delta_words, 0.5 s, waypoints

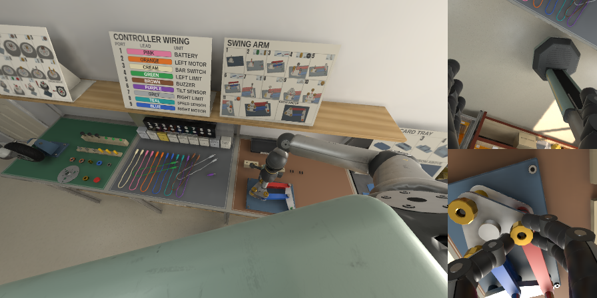R 213 752 300, 0 100 0, 33 0 94, 16, tips 0 -17 144, 23 8 146, 0 16 146, -23 80 145. L -486 235 133, 0 100 0, 97 0 23, 126, tips 0 76 145, 23 -74 147, 0 -74 147, -23 -74 147. Base. Head -13 56. Camera 1637, 0 83 56, 100 0 0

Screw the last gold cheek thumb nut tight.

R right 1 up 3 away 3 ccw 23 open 2t500499500i500501500m500501500r500500500 L right 0 tipaway 0 B500500500 E501500
